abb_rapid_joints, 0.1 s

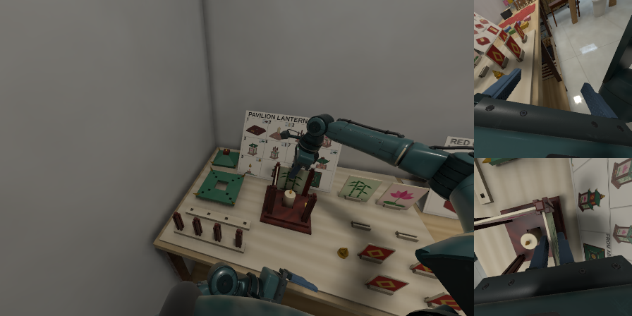R joints 70 59 -74 84 87 -78 -36, 520 -347 147, 10 18 -98, 85 -52 -1, 17. L joints 13 7 -66 97 73 -58 77, 163 -195 58, -44 -81 -39, -60 58 -55, 110. Torso joints 431. Base. Camera 113 -22 591, 76 -20 -62, -26 -97 0
T_ROB_R: MoveAbsJ [69.6,59.0,-74.2,83.7,87.1,-77.7,-36.1], vmax, fine, tool0;
T_ROB_R: g_MoveTo 17.5;
T_ROB_L: MoveAbsJ [13.2,6.8,-65.6,97.1,73.2,-58.3,77.1], vmax, fine, tool0;
T_ROB_L: g_MoveTo 110.0;
Set_torso [430.6];
Set_base [0.0,0.0,0.0];

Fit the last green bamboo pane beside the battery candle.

T_ROB_R: MoveAbsJ [71.0,59.4,-73.5,84.5,87.6,-79.7,-35.5], vmax, fine, tool0;
T_ROB_L: MoveAbsJ [13.2,6.9,-65.6,97.1,73.2,-58.3,77.1], vmax, fine, tool0;
